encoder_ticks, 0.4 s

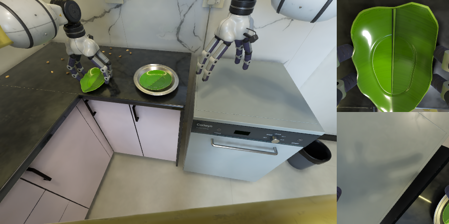R joints 107 39 -97 86 -77 95 118, 772 -329 1011, 0 0 -100, -31 95 0, 202, tips 29 -117 235, 29 117 235, -29 116 235, -29 -116 235. L joints 98 24 -103 51 -78 87 -77, 936 361 889, 0 0 -100, -22 -98 0, 139, tips 29 83 234, 29 -82 235, -29 -79 234, -29 85 235. Torso joints 565. Camera 149 -7 1427, 66 -6 -75, -9 -100 0
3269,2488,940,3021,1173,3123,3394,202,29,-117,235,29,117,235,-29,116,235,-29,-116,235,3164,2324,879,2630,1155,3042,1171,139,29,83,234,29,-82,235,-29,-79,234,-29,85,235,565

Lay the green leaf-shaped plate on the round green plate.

3269,2487,940,3021,1173,3123,3394,202,29,-117,235,29,116,235,-29,116,235,-29,-116,235,3186,2320,887,2619,1160,3070,1166,124,29,76,235,29,-71,235,-29,-68,234,-29,74,235,565
